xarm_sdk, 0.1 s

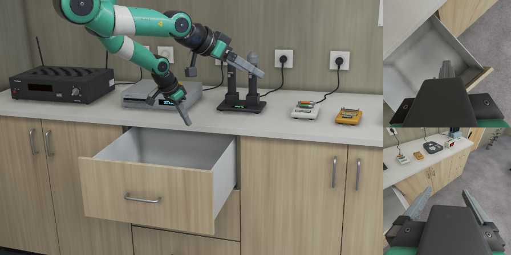R 191 -200 602, 83 0 -56, 0 -100 0, 80. L 199 229 333, 43 7 -90, 15 -99 0, 0. Base. Camera -481 -1323 916, 38 86 -34, 91 -42 -4
right.set_servo_cartesian([190.9, -199.7, 602.3, 179.8, -55.7, 0.2])
right.set_gripper_position(850)
left.set_servo_cartesian([198.7, 228.8, 332.5, -179.9, -26.0, 8.8])
left.set_gripper_position(0)
base.move(0.0, 0.0, 0.0)

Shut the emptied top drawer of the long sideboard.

right.set_servo_cartesian([190.8, -199.8, 602.3, 179.8, -55.7, 0.2])
left.set_servo_cartesian([175.3, 236.1, 331.6, -179.9, -25.3, 12.3])
base.move(-0.2, -0.2, 0.0)
